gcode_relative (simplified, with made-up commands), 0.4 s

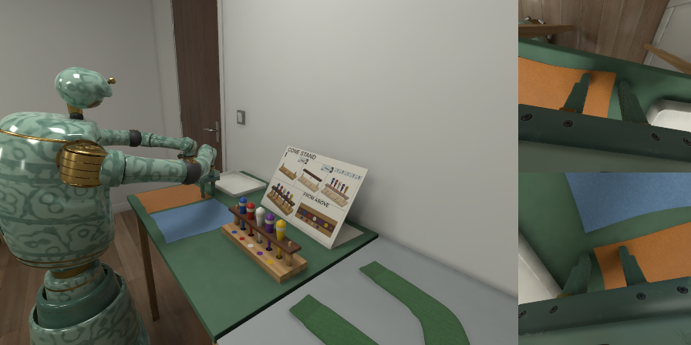R 573 22 13, -3 1 -100, -100 1 3, 41. L 573 240 13, -2 1 -100, 100 -2 -2, 41. Base. Camera 71 -1030 520, 58 75 -32, 79 -61 2

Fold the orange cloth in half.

T1 G91 G1 X-7.9 Y0.4 Z2.8 A0.0 B-0.3 C0.0 S15.7
T2 G91 G1 X-8.5 Y-0.3 Z2.7 A-0.4 B0.2 C-0.1 S15.8
